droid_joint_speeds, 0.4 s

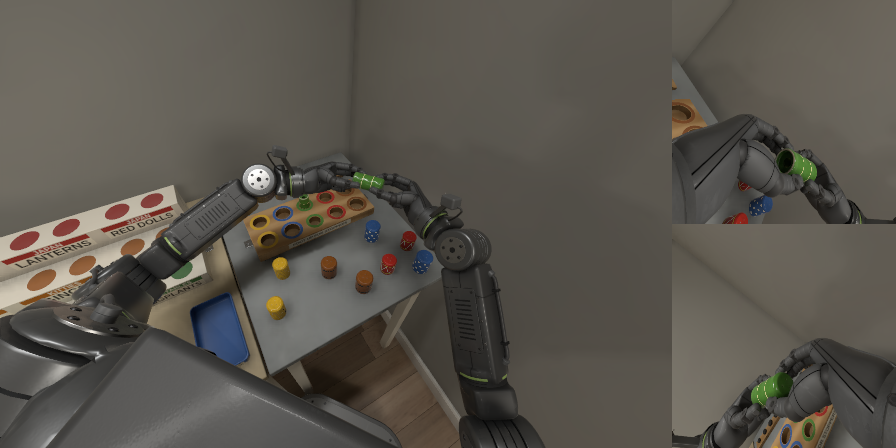R joints 18 0 -25 106 44 -44 68, 526 100 255, 2 100 0, 99 -2 -17, 25, tips 13 19 104, 20 57 105, 5 57 105, -8 35 47, -18 35 43. L joints 18 47 -21 106 108 -35 46, 527 143 254, -3 -100 3, -97 3 24, 27, tips 13 -18 105, 21 -57 106, 5 -58 106, -8 -34 55, -18 -33 50. Torso joints 753. Base. Head 22 51. Camera 124 30 618, 59 24 -77, 37 -93 0

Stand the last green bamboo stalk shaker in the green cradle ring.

[0.00, 0.00, 0.00, 0.00, 0.00, 0.00, 0.00, 0.87, 0.000, 0.000, 0.000, 0.000, 0.000, 0.000, 0.000, 0.000, 0.000, 0.000, 0.000, 0.000, 0.000, 0.000, 0.000, 0.00, 0.00, 0.00, 0.00, 0.00, 0.00, 0.00, 0.87, 0.005, -0.045, -0.015, -0.004, 0.023, -0.009, 0.000, 0.015, -0.008, 0.000, 0.000, -0.007, 0.003, 0.001, -0.004, 0.000, 0.000, 0.000, 0.000, 0.00, 0.00]
